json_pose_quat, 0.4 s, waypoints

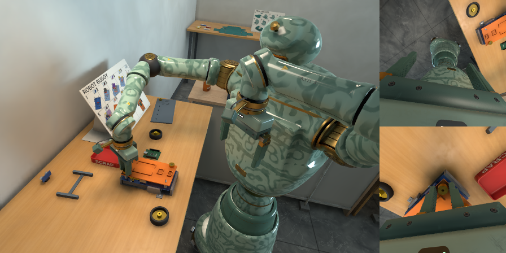R 534 -218 79, 0 0 -100, 21 -98 0, 28. L 333 103 350, 0 0 -100, 0 -100 0, 110. Base. Camera 716 399 728, -49 -66 -57, -84 54 9
{"right": {"position": [0.534, -0.218, 0.079], "rotation": [0.001, -0.994, -0.105, -0.001], "gripper": 0.028}, "left": {"position": [0.333, 0.103, 0.350], "rotation": [0.000, -1.000, 0.000, 0.001], "gripper": 0.110}, "base": [0.000, 0.000, 0.000]}

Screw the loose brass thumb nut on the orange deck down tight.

{"right": {"rotation": [0.002, -0.999, 0.050, -0.001], "gripper": 0.015}}
